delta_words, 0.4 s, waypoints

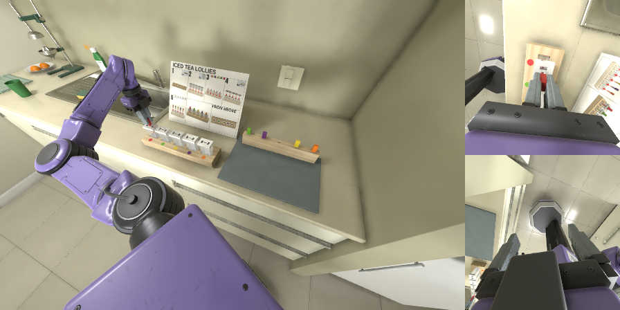R 361 242 -54, 0 100 0, 15 0 -99, 94. L -380 428 563, 0 100 -1, 37 0 93, 12. Head 46 50. Camera 561, 0 77 64, 100 0 0

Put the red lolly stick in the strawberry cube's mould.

R right 0 tipaway 0 L down 10 tipaway 0 close 3
